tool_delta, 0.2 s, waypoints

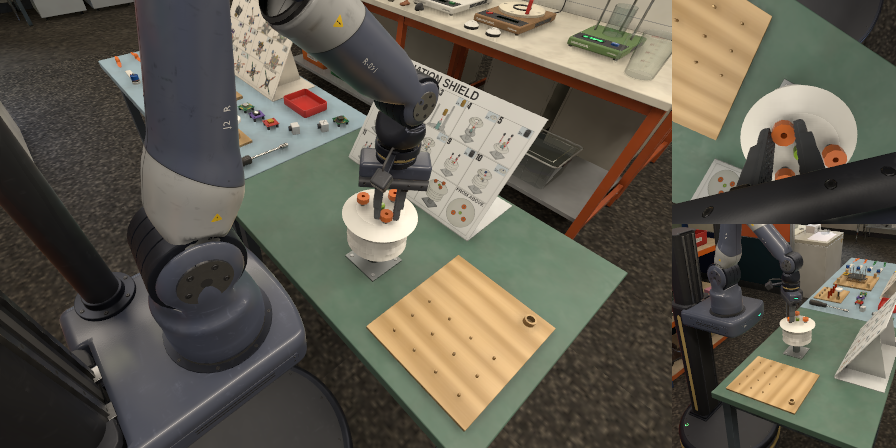R 100 463 475, 0 100 0, -100 0 9, 23. Base. Camera 644, 1 72 69, 100 -2 0

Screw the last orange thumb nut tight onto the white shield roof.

R500500500500500555495 B500500500
